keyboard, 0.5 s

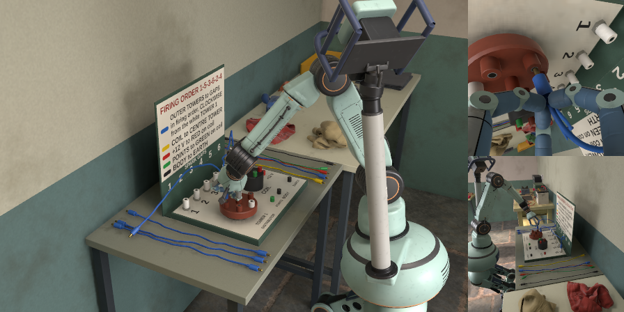R -20 916 1502, -18 78 60, -59 -58 57, 4, tips 0 -9 132, 13 4 133, -7 0 134. Base. Camera 1048, 0 47 89, 100 0 0

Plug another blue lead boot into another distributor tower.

> f2 s1 x4
